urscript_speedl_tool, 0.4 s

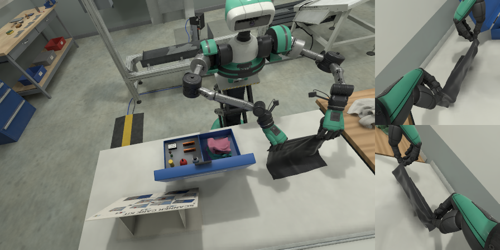R 315 770 428, 4 100 -6, 63 -7 -77, 0, tips 14 38 124, 21 50 125, 4 49 126, -13 47 121, -27 49 109. L 532 770 467, -3 100 -7, 34 8 94, 0, tips 16 -40 123, 21 -54 125, 4 -55 125, -12 -51 121, -28 -52 109. Base. Camera 1781, -11 78 61, 99 14 0

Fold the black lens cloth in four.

speedl(in_tool([0.041, -0.073, 0.049, 0.19, 0.00, -0.01]), a=5) # right
rq_move(255) # right
set_thumb([0.000, 0.000, 0.000]) # right
set_index([0.000, 0.000, 0.000]) # right
set_middle([0.000, 0.000, 0.000]) # right
set_ring([0.000, 0.000, 0.000]) # right
set_little([0.000, 0.000, 0.000]) # right
speedl(in_tool([0.038, 0.073, 0.048, -0.19, 0.00, -0.01]), a=5) # left
rq_move(255) # left
set_thumb([0.000, 0.000, 0.000]) # left
set_index([0.000, 0.000, 0.000]) # left
set_middle([0.000, 0.000, 0.000]) # left
set_ring([0.000, 0.000, 0.000]) # left
set_little([0.000, 0.000, 0.000]) # left
set_base([0.000, 0.000, 0.000])
